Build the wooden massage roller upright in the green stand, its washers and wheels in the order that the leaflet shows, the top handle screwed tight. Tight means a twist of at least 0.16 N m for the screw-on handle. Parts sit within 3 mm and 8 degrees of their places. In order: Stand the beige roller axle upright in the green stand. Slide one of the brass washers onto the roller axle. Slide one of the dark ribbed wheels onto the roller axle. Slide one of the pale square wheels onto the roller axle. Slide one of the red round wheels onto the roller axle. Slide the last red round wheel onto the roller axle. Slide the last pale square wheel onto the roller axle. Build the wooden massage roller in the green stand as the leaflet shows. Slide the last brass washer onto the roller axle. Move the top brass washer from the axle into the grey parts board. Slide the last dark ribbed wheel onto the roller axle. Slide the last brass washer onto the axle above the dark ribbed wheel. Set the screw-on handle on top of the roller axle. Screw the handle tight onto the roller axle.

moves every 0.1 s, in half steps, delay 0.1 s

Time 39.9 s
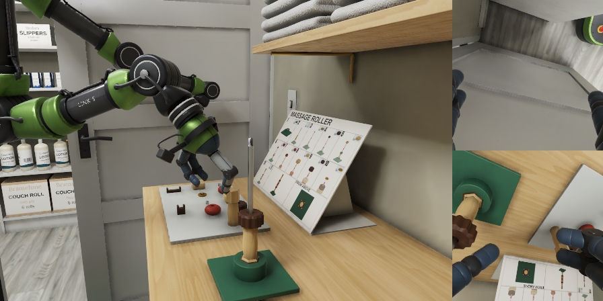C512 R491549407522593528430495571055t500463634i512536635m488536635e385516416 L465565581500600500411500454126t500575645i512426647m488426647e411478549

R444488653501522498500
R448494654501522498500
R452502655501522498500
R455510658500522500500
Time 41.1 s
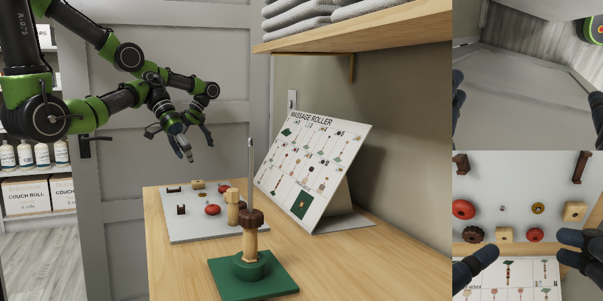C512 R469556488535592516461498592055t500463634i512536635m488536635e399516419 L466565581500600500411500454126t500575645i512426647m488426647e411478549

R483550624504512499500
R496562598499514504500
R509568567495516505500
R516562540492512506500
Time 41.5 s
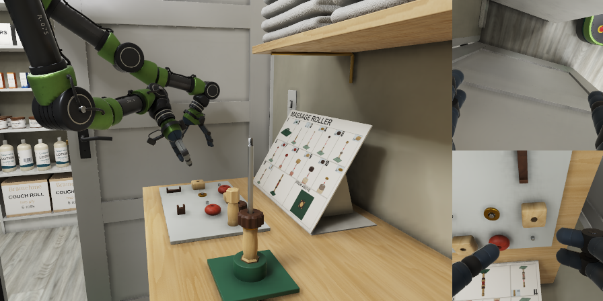C512 R467565509538592514469498595055t500463634i512536635m488536635e406513436 L465565581500600500411500454126t500575645i512426647m488426647e410479549

R512542516495508505500
hold
R501504498 L495496495
hold
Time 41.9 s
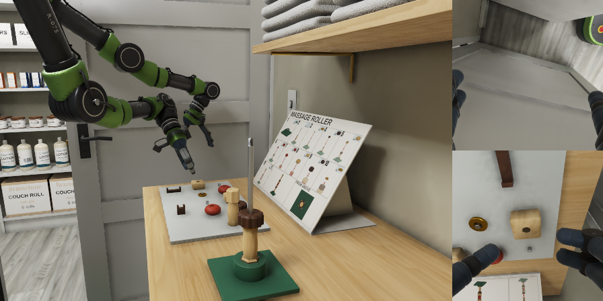C512 R469572513536593509474501596055t500463634i512536635m488536635e410510446 L466565581500600500411500454126t500575645i512426647m488426647e410479549

hold
hold
hold
hold
R499500496
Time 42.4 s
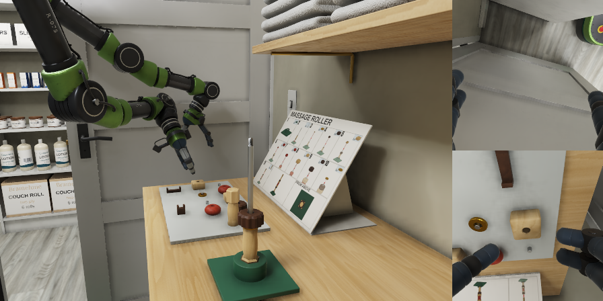C512 R469572513536593510473500596055t500463634i512536635m488536635e410510446 L465565581500600500411500454126t500575645i512426647m488426647e410479549

hold
hold
hold
hold
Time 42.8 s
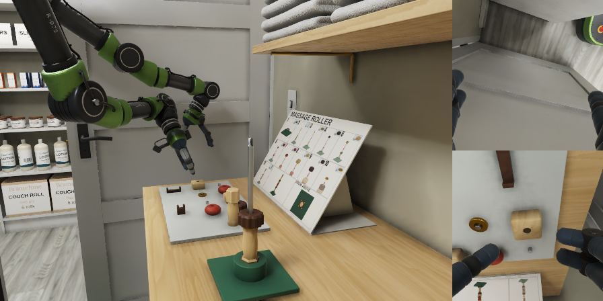C512 R469573513536593510473500596055t500463634i512536635m488536635e410510445 L465565581500600500411500454126t500575645i512426647m488426647e410479549

R509518498t500501500i500499500m500499500
R516538500t500504499i500497499m500497499
R522556502t500501500i500499500m500499500
R524560504t500503499i500498499m500498499
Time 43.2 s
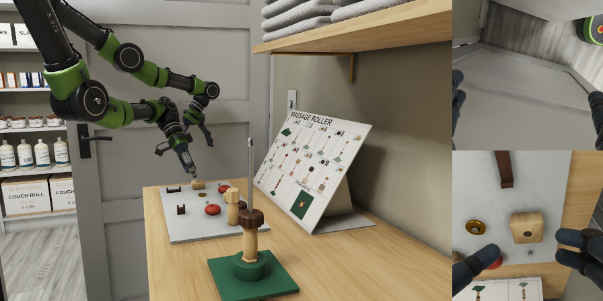C512 R471577513536593510473500596052t500465634i512534635m488534635e410510446 L465565581500600500411500454126t500575645i512426647m488426647e410479549

R522554504t500504498i500496499m500496499
R518544503t500506498
R510526501t500499497i500500497m500500497
Rt500498500i500501500m500501500
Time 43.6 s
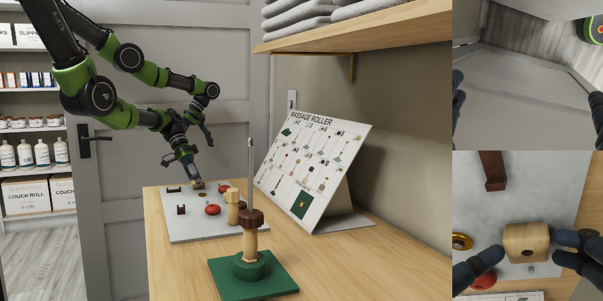C512 R475586514536593509473501596044t500470632i512531634m488531634e414507451 L466565581500600500411500454126t500575645i512426647m488426647e410479549

Rt500496499i500503500m500503500
Rt500499499i500501499m500501499
hold
Rt500503499i500497498m500497498
R501500498t500504499i500496499m500496499
R501502498t500504499i500496499m500496499
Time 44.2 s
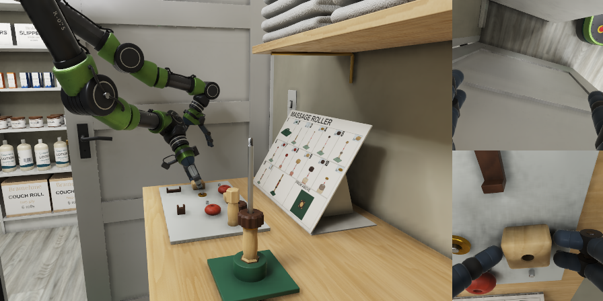C512 R475587514536593510473500596046t500468630i512531631m488531631e414507452 L465565581500600500411500454126t500575645i512426647m488426647e410479549

Rt500506499i500494499m500494499
Rt500505500i500495500m500495500
Rt500501500i500498500m500498500
Rt500502499i500499499m500499499
Rt500505497i500497498m500497498
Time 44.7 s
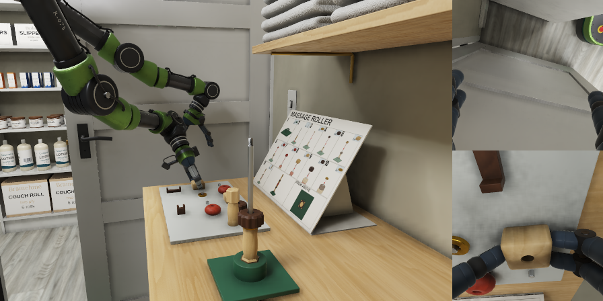C512 R475587514536593510473500596039t500472630i512527631m488527631e415506452 L465565581500600500411500454126t500575645i512426647m488426647e410479549

Rt500507497i500496498m500496498
hold
R499490498i500495499m500495499
R499476498
R499454496
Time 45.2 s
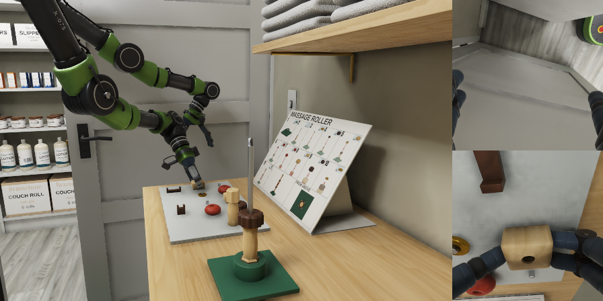C512 R475587514536593510473500596037t500473629i512527630m488527630e414506452 L466565581500600500411500454126t500575645i512426647m488426647e410479549

R500430494
R505412472
R515402438
R526404403
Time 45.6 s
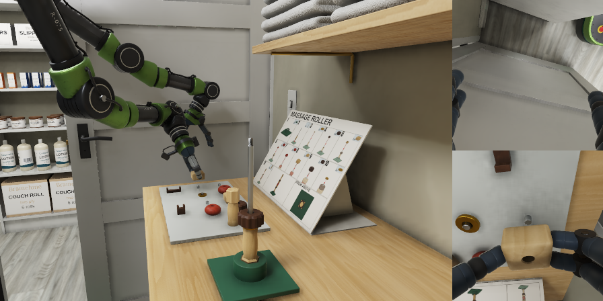C512 R476577513536593510473500596037t500473629i512527631m488527631e413509448 L465565581500600500411500454126t500575645i512426647m488426647e410479549

R533410378
R536416367
R537418363
R537420363
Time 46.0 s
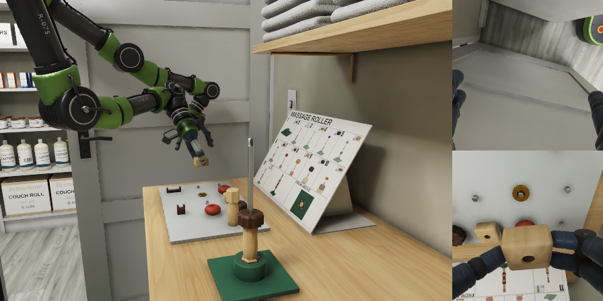C512 R481561495536593510473500596037t500473629i512527631m488527631e409514433 L465565581500600500411500454126t500575645i512426647m488426647e410479549

R537420363
R537420363
R537420363
R537422363
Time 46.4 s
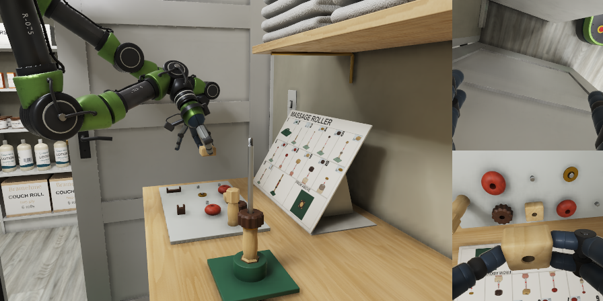C512 R488547471536593511473499596037t500473629i512527631m488527631e404516422 L465565581500600500411500454126t500575645i512426647m488426647e410479549

R537420363
R537420363
R537420365
R536422367
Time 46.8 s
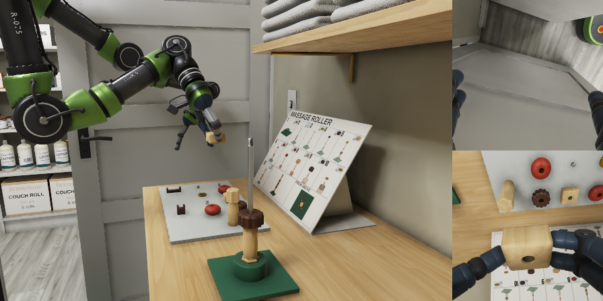C512 R494533448535593511473499596037t500473629i512527631m488527631e402516417 L465565581500600500411500454126t500575645i512426647m488426647e410479549

R535426371
R534436375
R532448380
R531460386
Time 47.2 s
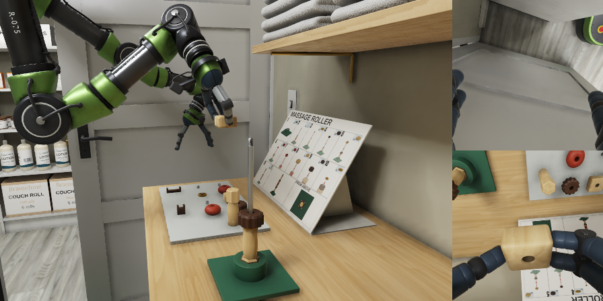C512 R501521425536593511473499596037t500473629i512527631m488527631e406516417 L466565581500600500411500454126t500575645i512426647m488426647e410479549

R530470390
R529480392
R527490393
R524496403
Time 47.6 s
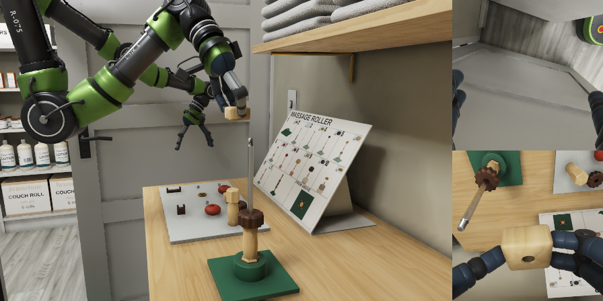C512 R506515406536593510473500596037t500473629i512527631m488527631e413515414 L466565581500600500411500454126t500575645i512426647m488426647e410479549

R521502416
R514504440
R507502465
hold
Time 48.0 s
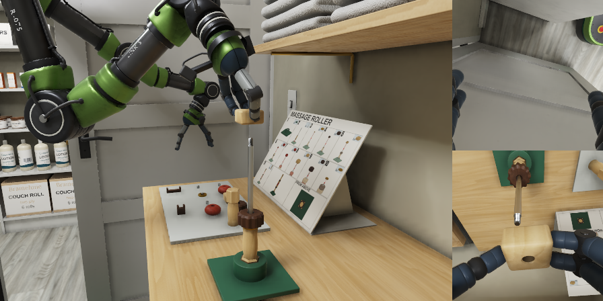C512 R511515391536593510473500596037t500473629i512527631m488527631e417514411 L466565580500600500411500454126t500575645i512426647m488426647e410479549

hold
hold
hold
hold
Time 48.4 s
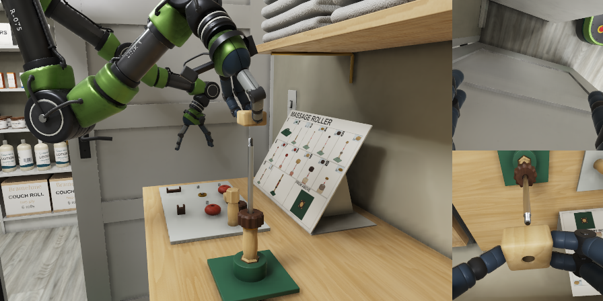C512 R511515389536593510473500596037t500473629i512527631m488527631e417514411 L466565581500600500411500454126t500575645i512426647m488426647e410479549

R498498501
R495498503
hold
hold
hold
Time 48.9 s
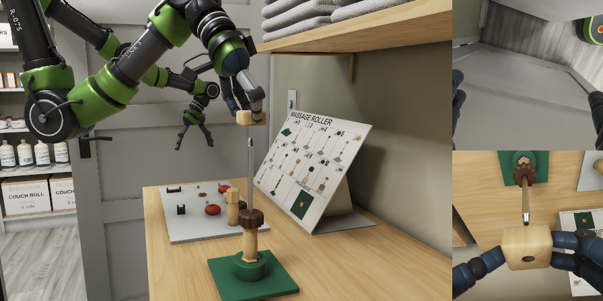C512 R511515389536593510473500596037t500473629i512527631m488527631e417514411 L466565581500600500411500454126t500575645i512426647m488426647e410479549

R498508499502498501500
R501518498504496501500
R501528498
R498530499
R496532499
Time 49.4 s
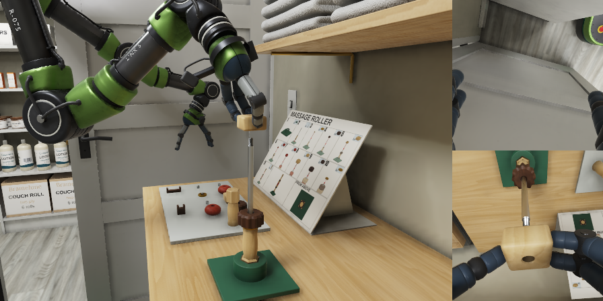C512 R511518389535593512472499596037t500473629i512527631m488527631e416514411 L466565581500600500411500454126t500575645i512426647m488426647e410479549

R496534499
R496536499
R498540501
R498548499
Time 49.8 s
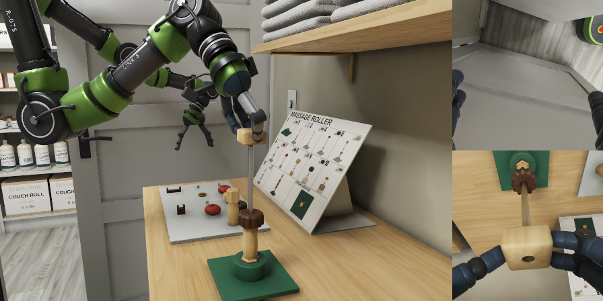C512 R511524389535593512472498596037t500473629i512527631m488527631e412515411 L466565581500600500411500454126t500575645i512426647m488426647e410479549

R498560499
R496566499
R496570499
R496572501
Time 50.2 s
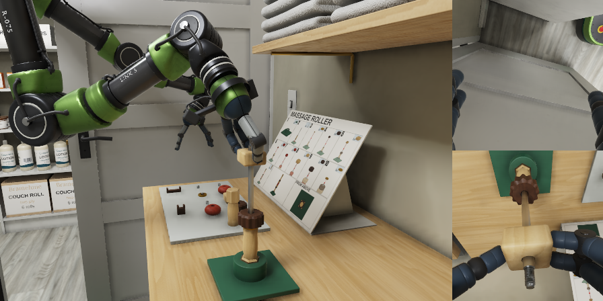C512 R511534389535593512472498596037t500473629i512527631m488527631e408516412 L466565581500600500411500454126t500575645i512426647m488426647e410479549

R498574501
R498574501t500505499i500495498m500495498
R498572499
R498558499
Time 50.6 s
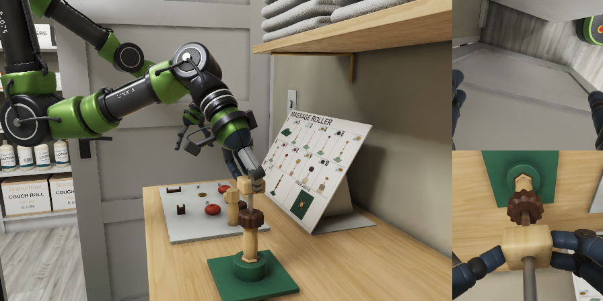C512 R511547389535593512472498596037t500473629i512527631m488527631e404516412 L466565581500600500411500454126t500575645i512426647m488426647e410479549

R496542499
R496524501
hold
hold
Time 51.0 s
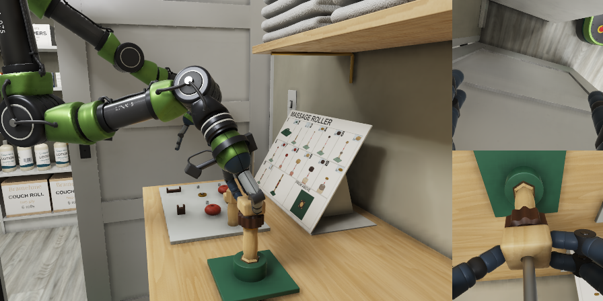C512 R511556389535593512472498596037t500472630i512527630m488527630e402516413 L466565581500600500411500454126t500575645i512426647m488426647e410479549

hold
R498498499t500503499i500498499m500498499
Rt500501500i500499500m500499500
R498496499t500498500i500501500m500501500
R496492499t500497500i500503500m500503500
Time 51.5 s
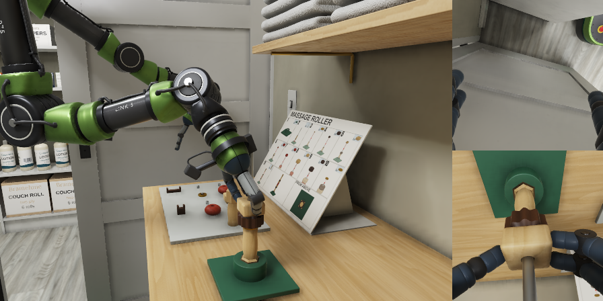C512 R511556389535593512472499596038t500472630i512527630m488527630e402516413 L466565581500600500411500454126t500575645i512426647m488426647e410479549

R479482494t500496500i500504500m500504500
R457472490t500495501i500505502m500505502
R433464496502498501500
R417466515
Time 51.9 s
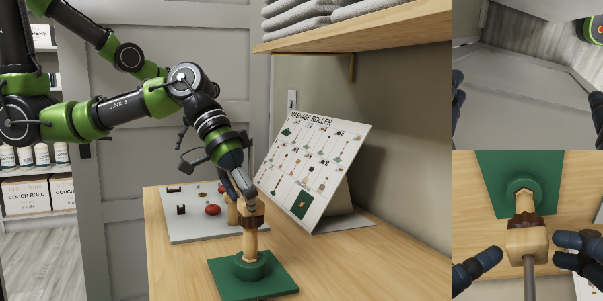C512 R507553388535593512472499596048t500467630i512532632m488532632e399517413 L466565581500600500411500454126t500575645i512426647m488426647e410479549

R424484560502494501500t500499501
R441510604504492501500
R457530635503490503500
R464538648505488504500
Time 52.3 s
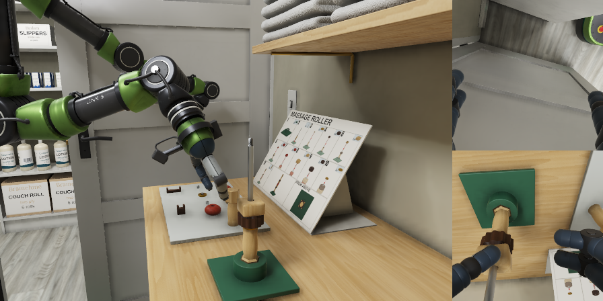C512 R495551400535593514468497595050t500465631i512533632m488533632e387516415 L465565581500600500411500454126t500575645i512426647m488426647e410479549

R465542652505488504500
R464542654508488502500
R464542656508488502500
R464542654507488504500
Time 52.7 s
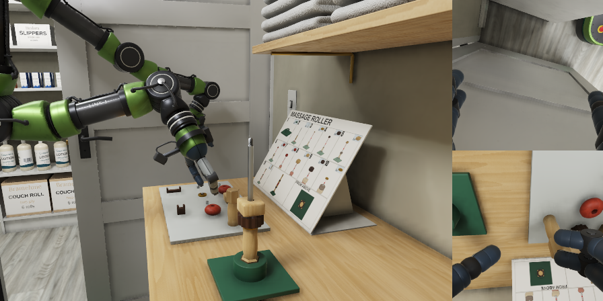C512 R489559427532593519462494592050t500465631i512533632m488533632e381515410 L466565581500600500411500454126t500575645i512426647m488426647e411478549

R470546643505488503500
R478550627505490503500
R491554593
R502554561504496501500
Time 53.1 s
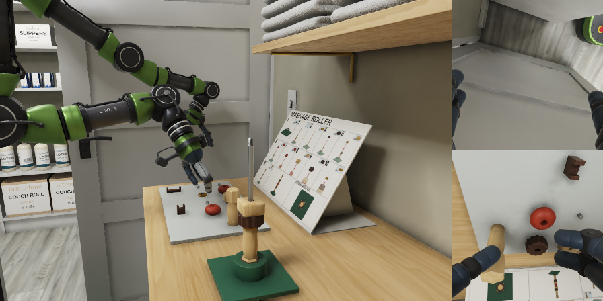C512 R484567451529593523457492590050t500465631i512533632m488533632e386516408 L465565581500600500411500454126t500575645i512426647m488426647e410479549

R505538528
R501520511
hold
hold
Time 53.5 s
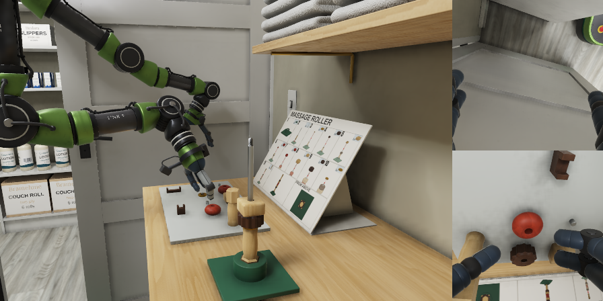C512 R485573456529593524456491589050t500465631i512533632m488533632e390516409 L466565581500600500411500454126t500575645i512426647m488426647e410479549

hold
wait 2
R501498498
hold
R501498498
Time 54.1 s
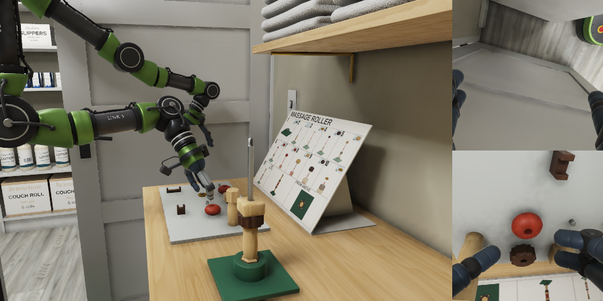C512 R485573456528593524456490589050t500465631i512533632m488533632e390516409 L466565581500600500411500454126t500575645i512426647m488426647e410479549

hold
hold
R505520503
R510540509
R517558515
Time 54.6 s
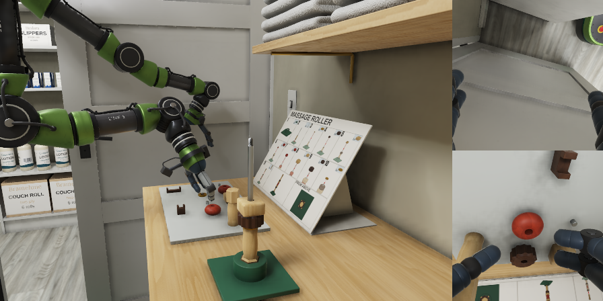C512 R486575457529593524456490589050t500465631i512533632m488533632e390516410 L465565581500600500411500454126t500575645i512426647m488426647e410479549

R518562517
R517556515
R511544511
R505526505
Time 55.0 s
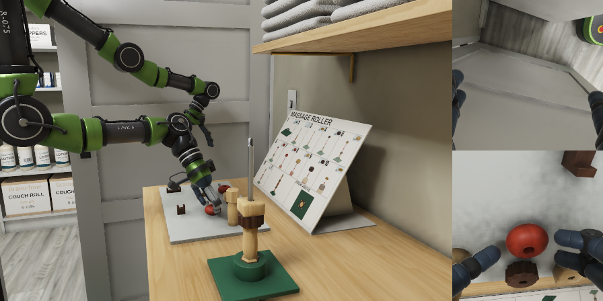C512 R489585459528593524456490589050t500465631i512533632m488533632e395517413 L466565581500600500411500454126t500575645i512426647m488426647e410479549

hold
hold
Rt500500499
hold
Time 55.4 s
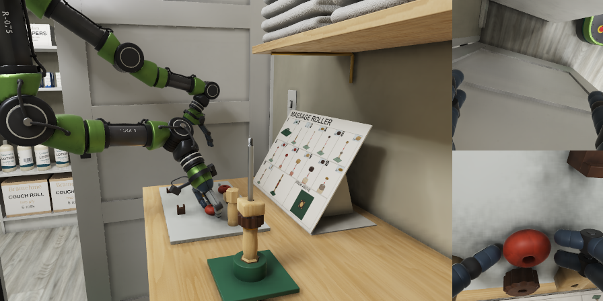C512 R490588460529593524456491589050t500466631i512533632m488533632e396517414 L465565581500600500411500454126t500575645i512426647m488426647e410479549

Rt500504498i500496498m500496498
R500502500t500505499i500495498
Rt500505499
Rt500505500i500495500m500495500
R499500498t500505500i500495500m500495500
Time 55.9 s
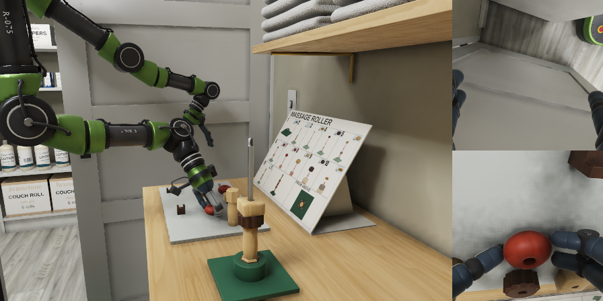C512 R490588460529593524456490589042t500470629i512529631m488529631e396517414 L466565581500600500411500454126t500575645i512426647m488426647e410479549

Rt500499500i500500499m500495500
Rt500501499i500499499m500500499
Rt500503499i500497499m500499499
R498500499t500506498i500496499m500498499
